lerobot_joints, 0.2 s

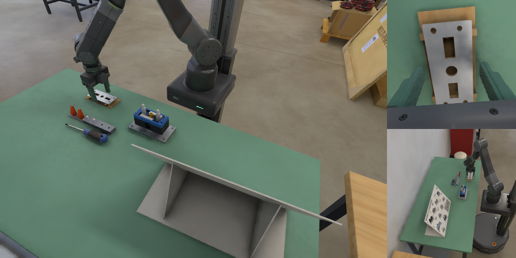R joints 42 46 97 0 37 -135, 353 -354 29, 0 0 -100, -100 -4 0, 72. Torso joints 506. Base. Camera 852 330 612, -64 -28 -71, -46 88 7
{"j1.pos": 42.2, "j2.pos": 46.1, "j3.pos": 96.6, "j4.pos": 0.0, "j5.pos": 37.4, "j6.pos": -134.6, "grip.pos": 66, "t1.pos": 505.8, "forward.pos": 0.0, "left.pos": 0.0, "turn_left.pos": 0.0}

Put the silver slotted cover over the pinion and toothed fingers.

{"j1.pos": 42.1, "j2.pos": 46.4, "j3.pos": 96.6, "j4.pos": -0.1, "j5.pos": 37.0, "j6.pos": -134.6, "grip.pos": 66, "t1.pos": 505.8, "forward.pos": -0.1, "left.pos": 0.0, "turn_left.pos": 0.0}
